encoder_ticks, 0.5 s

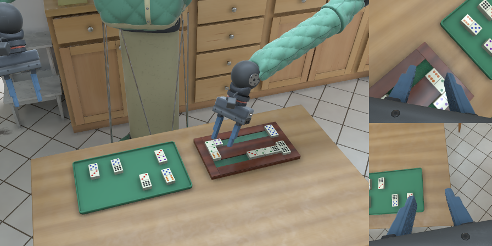R joints 52 49 -46 123 -122 85 30, 741 -188 1164, 48 26 -84, 48 -88 0, 47. L joints 67 75 -92 126 -123 48 28, 635 337 962, 41 -27 -87, -54 -84 1, 47. Torso joints 810. Camera 1547 276 1809, -76 -5 -65, -7 100 1
2640,2605,1527,3450,663,3017,2390,47,2812,2903,1006,3483,650,2589,2365,47,810

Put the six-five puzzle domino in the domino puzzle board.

2640,2604,1527,3451,662,3017,2391,47,2786,2761,1047,3513,459,2835,2839,47,810
